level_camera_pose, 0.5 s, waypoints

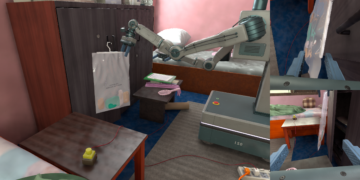R 209 375 1578, -62 10 -78, -78 -5 62, 110. L -81 275 1306, -35 90 -27, -68 -5 73, 40. Camera 533, 0 39 92, 100 1 0
R552594644438510422422495562110 L480569576465590473432495573040

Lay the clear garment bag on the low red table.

R552594644438510422422494562110 L481571575466588467440507580043
